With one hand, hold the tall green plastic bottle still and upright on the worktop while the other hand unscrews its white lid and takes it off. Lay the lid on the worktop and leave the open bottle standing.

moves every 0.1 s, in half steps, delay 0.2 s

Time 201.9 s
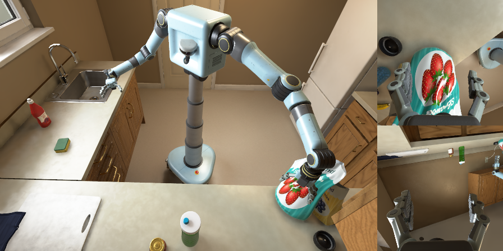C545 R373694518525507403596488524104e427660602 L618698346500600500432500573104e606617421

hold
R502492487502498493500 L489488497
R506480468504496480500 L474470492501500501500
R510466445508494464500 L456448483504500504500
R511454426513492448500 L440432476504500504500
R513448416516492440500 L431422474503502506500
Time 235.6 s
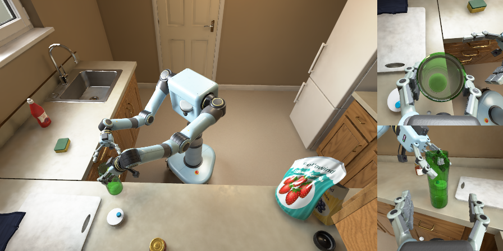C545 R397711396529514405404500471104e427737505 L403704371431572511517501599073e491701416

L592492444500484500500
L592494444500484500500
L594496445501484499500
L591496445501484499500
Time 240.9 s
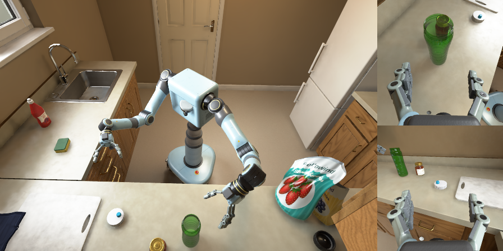C545 R397711396529514405404500471104e427737505 L526699323437571469456501590104e580707401

hold
hold
hold
hold
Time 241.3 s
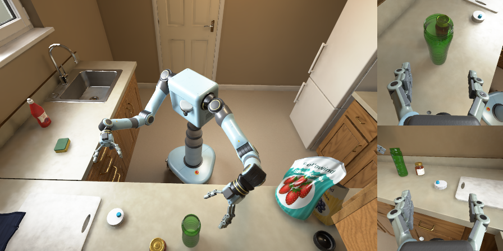C545 R398711396529514405404500471104e427737505 L526699323437571469456501590104e580707401

done
